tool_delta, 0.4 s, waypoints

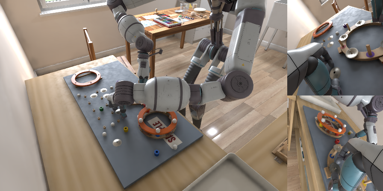R 1 633 832, -1 100 -2, -17 -3 -98, 16, tips 25 33 133, 26 83 135, 8 55 84. L -141 654 639, -2 100 2, 64 2 -77, 24, tips 24 -27 133, 25 -89 135, 8 -54 93. Base. Camera 1428, -1 64 76, 100 1 0

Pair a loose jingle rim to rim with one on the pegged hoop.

R500500506500500500485t500503499i500497499m500499501 L500500504500500500492t500495500i500508500m500500500
